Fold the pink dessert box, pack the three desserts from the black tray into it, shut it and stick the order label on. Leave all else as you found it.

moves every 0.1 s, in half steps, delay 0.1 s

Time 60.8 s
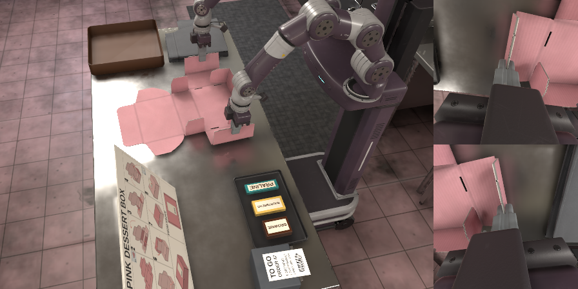C549 R487747582497600491471507595002e543644591 L517748484492600505471493595002e572642493

R515444447506500501500 L489446551496502498500
R516456441504500500500 L486456557496500500500
R516466439504500502500 L486466561496500500500
R518478444504500502500 L486478557496502500500
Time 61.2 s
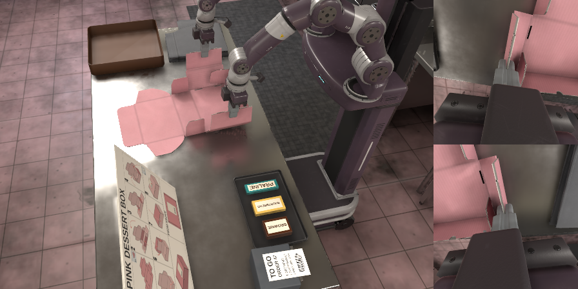C549 R490738573496600496471503596002e548640586 L514739493494600501471497596002e574638499

R515486451 L489488549498502500500
R512494465500500500500 L493496533500502500500
R506496479 L496498522
R505498490
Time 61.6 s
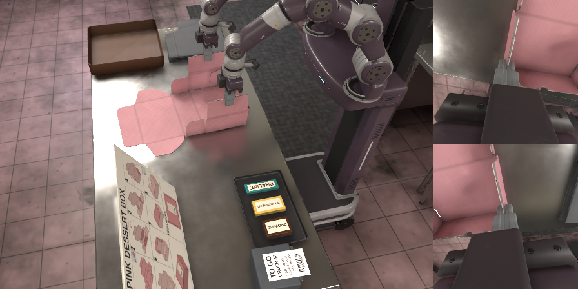C549 R493735563495600499471499596002e551638580 L511736503495600498471501596002e572639505

R502496496498502500520 L502496504502502500520
R502492498 L504492502
R504488500 L502488500
L502490498
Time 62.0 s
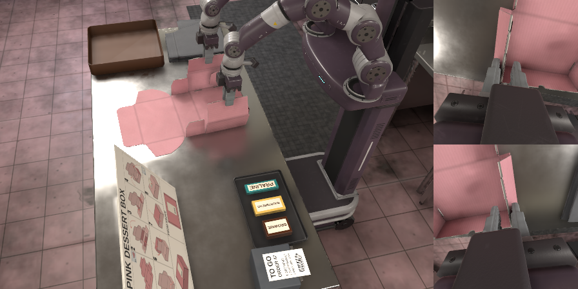C549 R493734562495600499471500596022e551638580 L511735504495600498471500596022e573638505

hold
R502498500 L502498500
hold
hold
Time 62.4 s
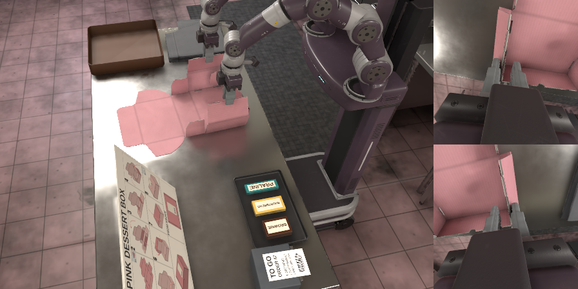C549 R493734562495600499471500596022e551637580 L511734504495600499472500596022e573638505

R484480498497500510509 L489480493497500512509
R464466494494500521512 L467466485494500521512
R437490486494500521500 L438490478494500521500
R412530475496500518500 L410528473494500518500
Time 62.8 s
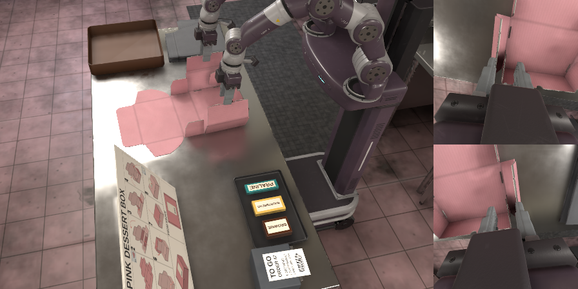C549 R489730561488599496471500596034e553636581 L507731503487599496472500596034e575636505

R402562472497500512500 L402560472497500510500
R412574475 L410574475
R439570484500500500500 L440570482
R469556491500500498503 L469554489500500500503
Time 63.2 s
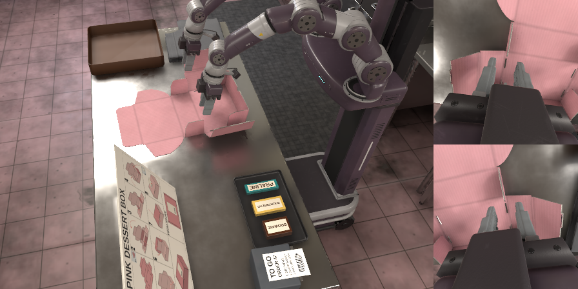C549 R470741556481598494471500596034e541651578 L489741497481598494472500596034e562650502

R490530497 L490530495
L500510498500500500500
R502500500 L502500500
hold
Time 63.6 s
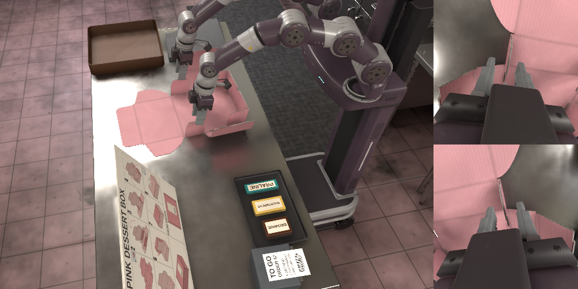C549 R466748555482598494471500596037e536660576 L484749495481598494472500596037e557658501

hold
hold
hold
hold
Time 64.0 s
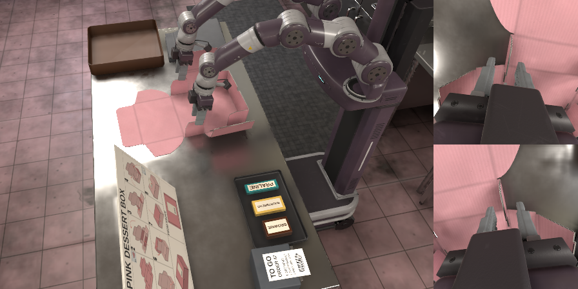C549 R466749555482598494471500596037e536660576 L484749495481598494472500596037e557659501

hold
R498504498502498500500 L494522499502498498496
R494510495502498498497 L488546499504498496490
R494518495 L488562499505498492500
R500520496500500498500 L490564501505500492495
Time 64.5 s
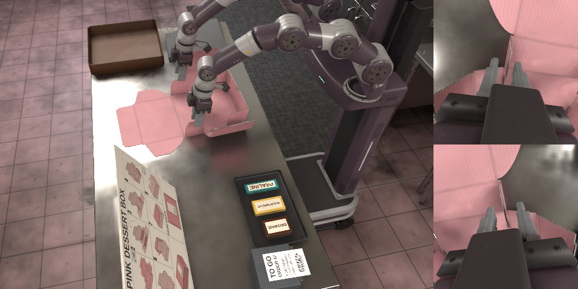C549 R465750554483598495471500596034e534663575 L482756495484599496471499596027e553667501

R506520499500500498500 L496560504505500492500
R508520501500500496496 L498550502505500494478
R508520501500500496500 L500530500
R506522501500500496500
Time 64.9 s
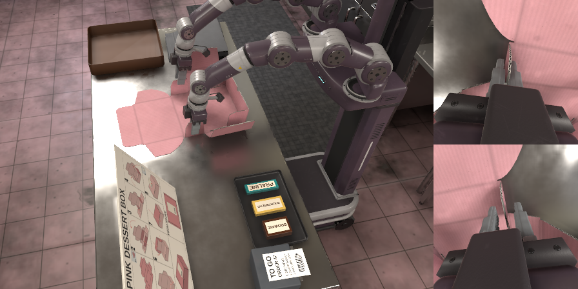C549 R466755554485599495471500596030e533667575 L481766495489599499470497596006e549678500

R504526498502500496500
R504524498502500496496 L506520499500500502500
R506522499500500496500 L506514499500500518500
R504520500500500496500 L508510499498500536500
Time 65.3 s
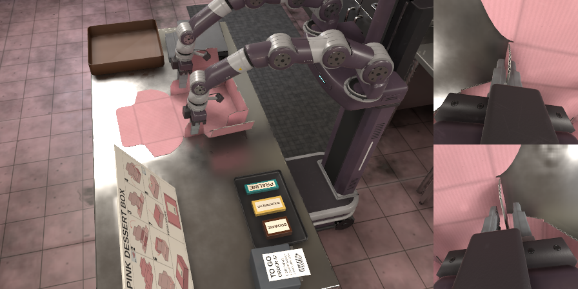C549 R467760554488599497470500596026e532670574 L481766495488599500471497596006e550678500

R506520501 L514504501495502550500
R506516501500500498500 L520500502493502550500
R504508500 L520506502495502530500
R502502500500500500474
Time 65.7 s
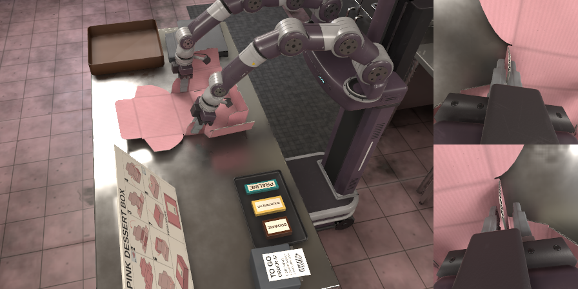C549 R468765554490599497470500596026e531674574 L481763496455589497474490596006e558662500

hold
L508516501500500500500
hold
L508516499498500502514
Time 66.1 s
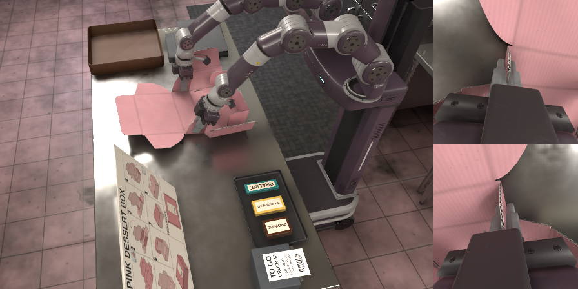C549 R468765553490599497471500596006e531674574 L481763496454589498474489596006e558662500

hold
hold
hold
R502498500499500506500 L506494501500500498500
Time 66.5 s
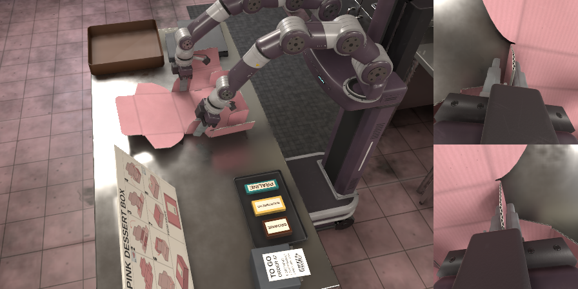C549 R467765554491600497471500596006e531674574 L482766496454589497474490596020e558663500

R504496500496500518500 L514494505502502478500
R506494501491498533500 L523492508502502458500
R510492501486498543500 L531492511504502444500
R514494503485498545500 L533494511504498440500
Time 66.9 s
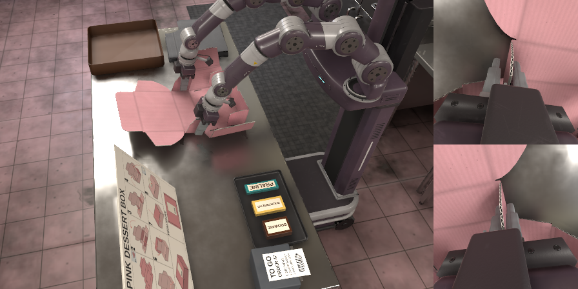C549 R468764554475597493470500596006e536663575 L485765497473596499473494596020e555665501

R510496503491500529500 L523496508502498458500
R506500501497500512500 L512498503500500484480
hold
L502500500500500500500
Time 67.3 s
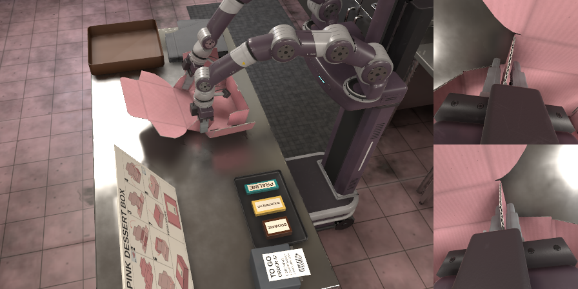C549 R469763554460591487470500596006e538659576 L489764498496600500471499596007e552671501

hold
R500502502500500502514
hold
R500500500
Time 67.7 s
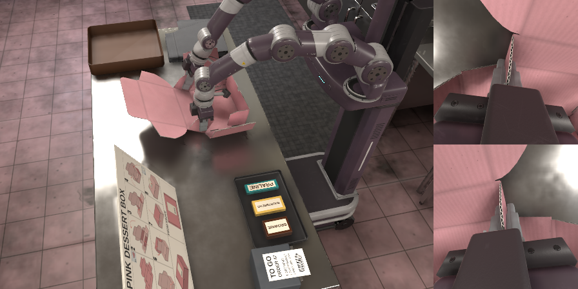C549 R469763554460591487470500596020e538660576 L489764498496600500471499596006e552671501

hold
R504496500502500498500 L504500500500502504500
R512496503506500481500 L506500499498504520500
R519494506512500463500 L510500499496506536500
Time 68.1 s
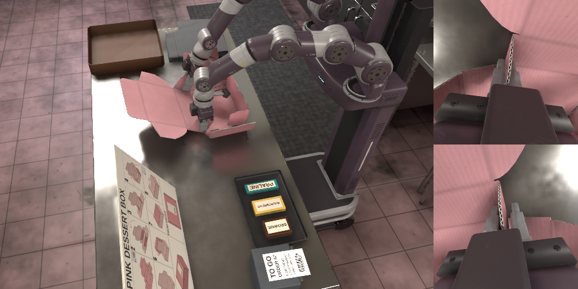C549 R469763554460591488470500595020e538659576 L489764498496600501471498596006e552671501

R525496509515500451500 L514500499495508546500
R525498509515500449500 L514502499493510546500
R518498506509502467500 L512502499495506530500
R510500501505502486480
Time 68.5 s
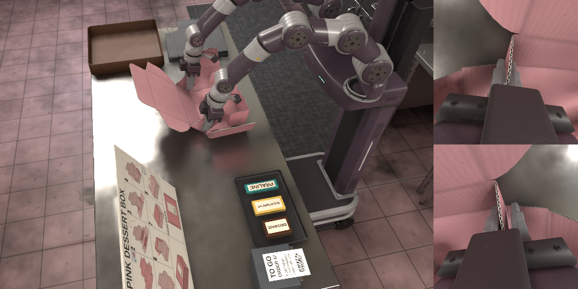C549 R474763556493600498470500595020e534667575 L491763498464593499478493597006e561658501

R504500500
hold
hold
L504504498498500500514
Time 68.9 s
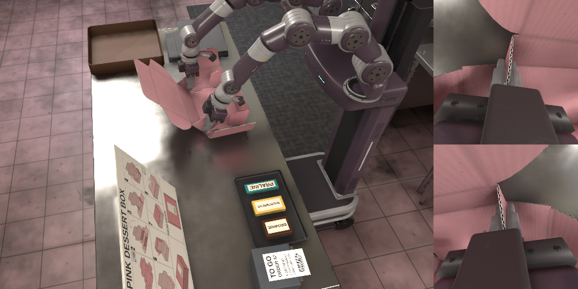C549 R475763555495600498471500596006e533668574 L491763498463593499479493598006e561658501

hold
hold
R502498500500498502500
R502498500499498506500 L502496500500500498500
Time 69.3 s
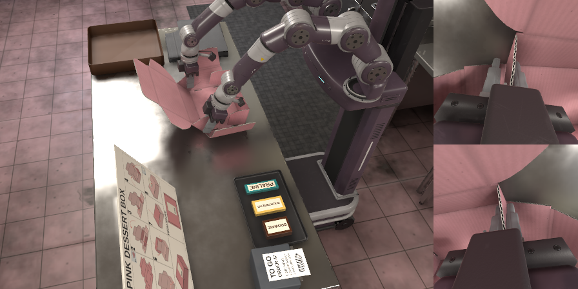C549 R475763556496600499471500596006e533668575 L491764498463593498479493598020e561658501

R504500500496498518500 L510496503502500484500
R508502501491498531500 L518498506501500468500
R512504501488498541500 L523502508502496458500
R514504503488498541500 L523504508502492456500
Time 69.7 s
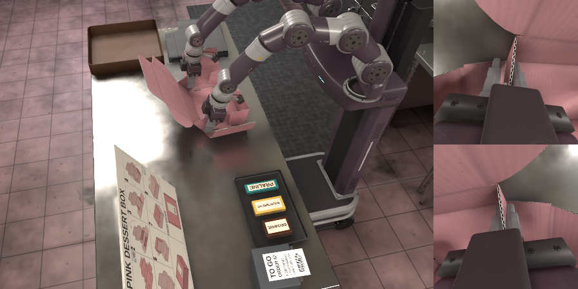C549 R475763556481598494470500595006e538659576 L493764499478597499478496597020e558661502

R510502503491500527500 L514502505503494470500
R504502500497500510500 L506500503501498490480
R502500500 L502498500
hold
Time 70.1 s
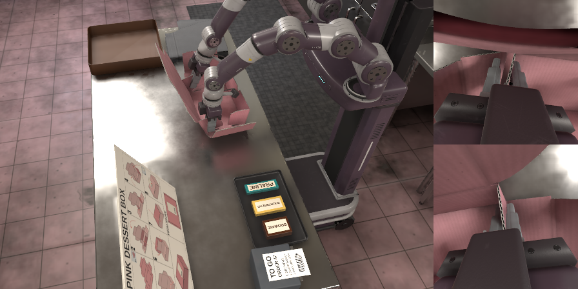C549 R477763557466593489470500595006e540656577 L496765500495600500474498597012e555664502

L502498498500500500500
R502500502500500500514
hold
hold
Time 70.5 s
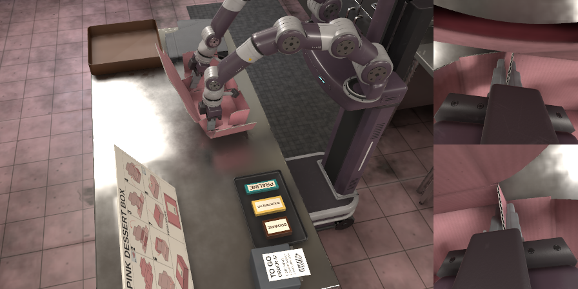C549 R477763556466593489470500595012e540656577 L496765500495600500474498597006e555664502

hold
L502500498498502504500
R508500501502500498500 L504502496496510518500
R514502503503500494500 L509506495495520534500
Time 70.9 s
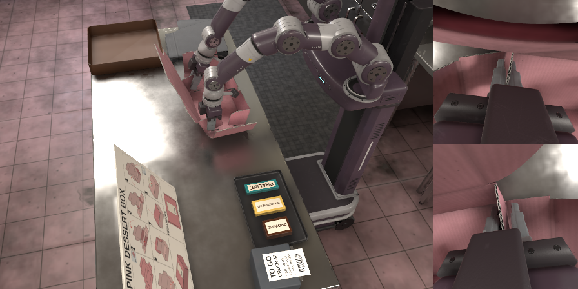C549 R477764557466593489470500595020e540656577 L496765500493600500475498597006e556663502

R518504504503500492500 L513508495492528543500
R518504504503500494500 L513510495492528541500
R512502503502500496500 L508506497493518525500
R504500502500500498480
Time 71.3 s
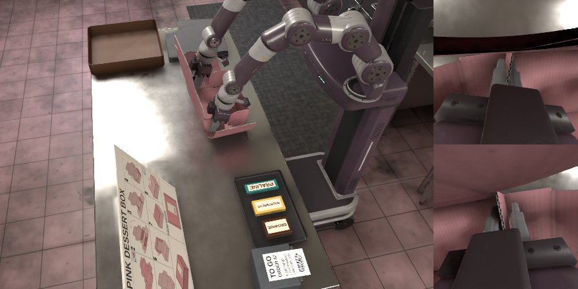C549 R480765558470595491470500595020e540656577 L497766499465594500494498600006e562657501

hold
hold
hold
R500500502 L500502496
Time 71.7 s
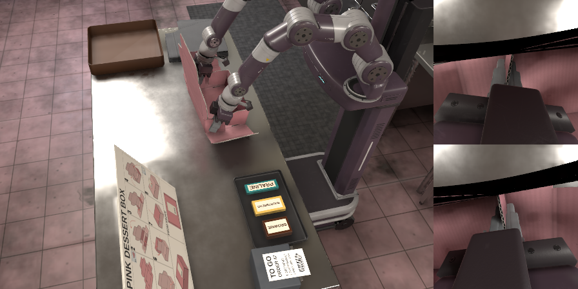C549 R480765557471595490469500595006e540656577 L497766499464593500496498600006e562657501

R490500499 L491502493498498502500
R479500494 L477500488498496502500
R467500489 L460500480
R459500486 L448500477498496502500
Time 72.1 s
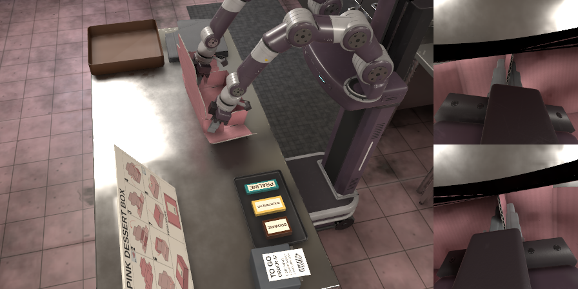C549 R477765556471595490469500595006e538659576 L494766498464593499495499600006e560659501

R457500484502500500500 L448500477498494502500
R463500486 L456500479
R475500491 L469500485
R486500497 L481500488
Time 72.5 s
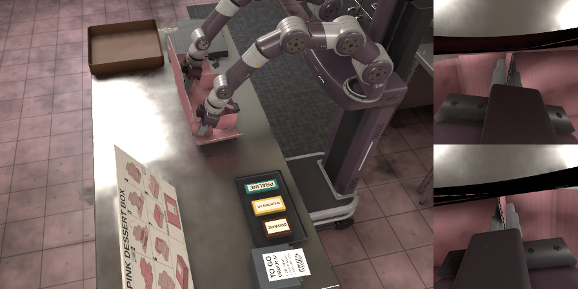C549 R469765553471595490469500595006e536665575 L484766494464593498492499600006e556665499

R496500500 L493500493
hold
hold
L500500496500498502514
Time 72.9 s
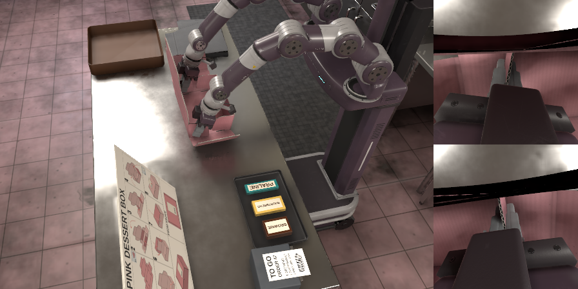C549 R468765552471595490469500595006e535665575 L482766493464593498492499600006e556665499

hold
hold
hold
L502494500500498500500
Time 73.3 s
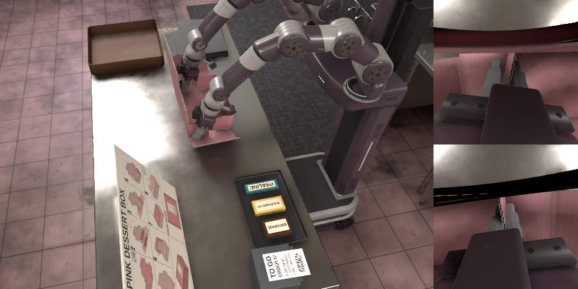C549 R468765552472595490469500595006e535665575 L482766493463593498492499600020e556666498

R500500502500500502500 L506472503502492502500
R500500502500500504500 L512444505506484503505
R502502502499500506500 L516418506510478505500
R504502502499500508500 L520410500510476505497
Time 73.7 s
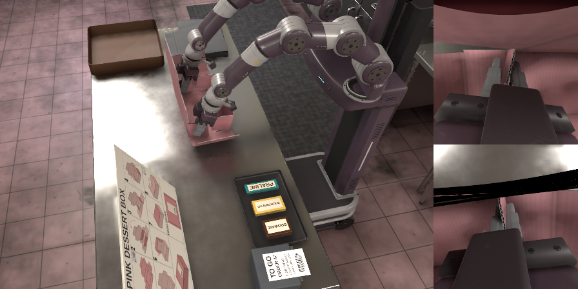C549 R467765552471595490469501595006e535665575 L483761493462593498486497599025e558661499

R504502502499500508500 L523410468510484503500
R504502500499500508500 L525422434510496503494
L525438408512506503500
R502500498499500506500 L527456396514510503500
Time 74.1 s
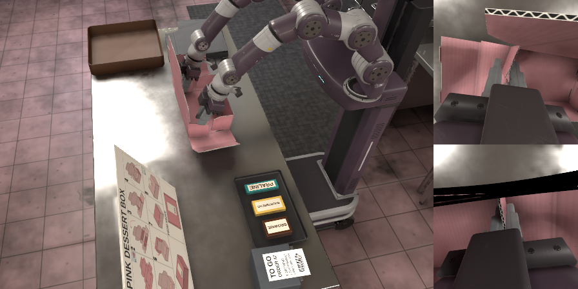C549 R468765552466593489469500595006e536664575 L488741485459591501476488596017e569646492

L529480392516510504500
L529500396518508504497
L522526422516508504500
L513540451514506505500
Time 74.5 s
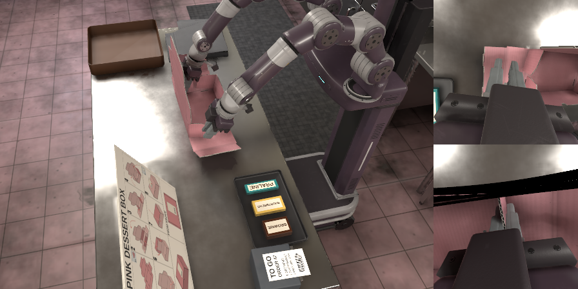C549 R468765552465593488469500595006e536664575 L493738465457589513482478596014e572647481

R500500502 L506530479
hold
hold
hold
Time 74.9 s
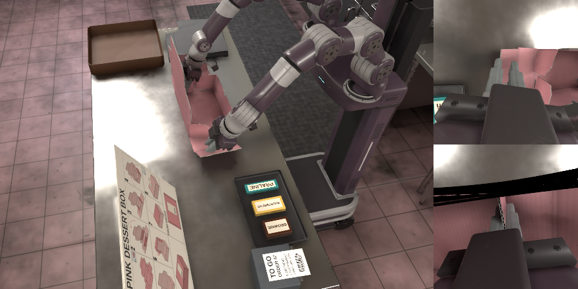C549 R468765552465593488469500595006e536664575 L495744458456587520485471595014e572653474

L502498502500500500500
hold
L502512496
L503538488
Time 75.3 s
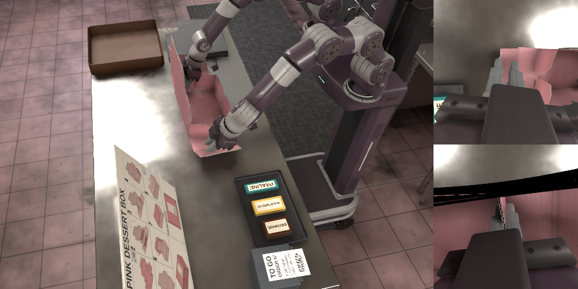C549 R468765552465593488469500595006e536664575 L495745458456587520485471595014e571654474

L502560482
L502570480500502500500
L501558492
L496530518
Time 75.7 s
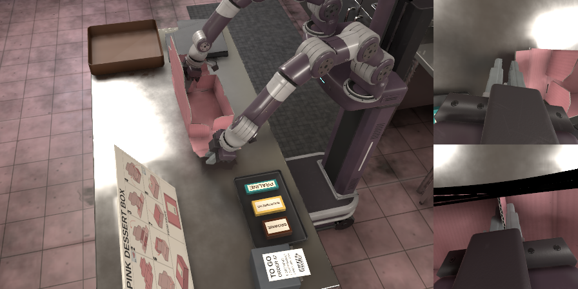C549 R468765552465593488469500595006e536663575 L495759455456588521486471595014e568663470

L492498543
L488476563
L484468577500500500505
L480462576500500500500
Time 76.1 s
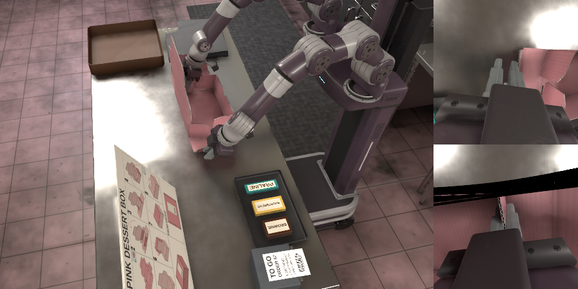C549 R468765552465593488469500595006e536664575 L492755465455587520486471595019e567660477

L483460573500500500527
L483464565
L484470563502502500528
L482478562
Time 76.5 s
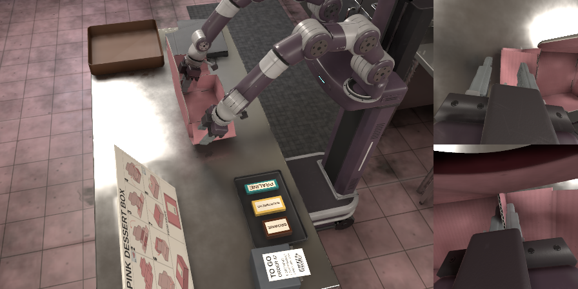C549 R468765552464593488469500595006e536663575 L488748479455587520486471595074e566654485

L484488563498500498512
L483494565494498497500
L488500559492496497500
L491506545490496497500
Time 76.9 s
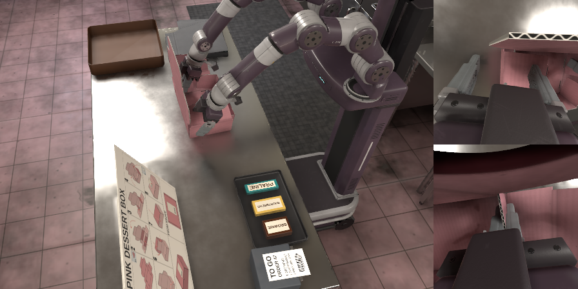C549 R468765552464593488469500595006e536663575 L484747492457589516484475595086e564652493

L497514530488496497494
L498520520490496497500
L500522518490496497481
L498518522488496499500
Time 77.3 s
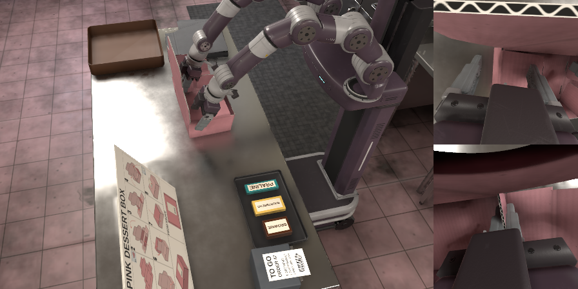C549 R468765552464593488469500595006e536663575 L483750497458590508480482596062e562654498

L500518522488496497497
L501522514490496497500
L501524506492496497500
L502524502
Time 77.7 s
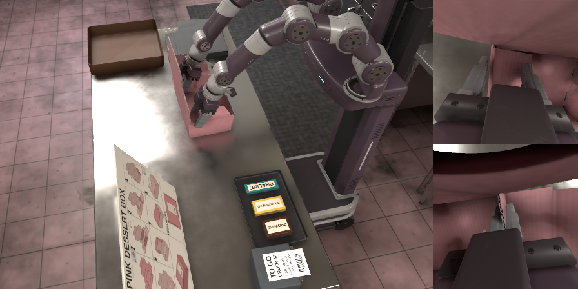C549 R468765552464593488469500595006e536663575 L483755500460592500477490597059e559656502

L502520498498500500494
L502518496498500500500
L505520494496498500492
L505524490494498497500
